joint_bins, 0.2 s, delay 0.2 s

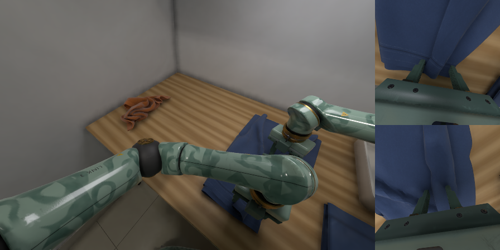R joints 99 55 -101 105 -126 99 -109, 484 -297 805, -8 -7 -99, -77 -63 11, 40. L joints 71 -16 -83 95 110 -135 124, 306 -151 813, -1 -1 -100, -51 -86 1, 60. Torso joints 227. Base. Head 7 47. Camera 194 9 1260, 67 8 -74, 12 -99 0

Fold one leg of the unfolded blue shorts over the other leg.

128 128 128 128 128 127 128 92 128 128 128 128 128 128 128 140 128 128 128 128 128 128
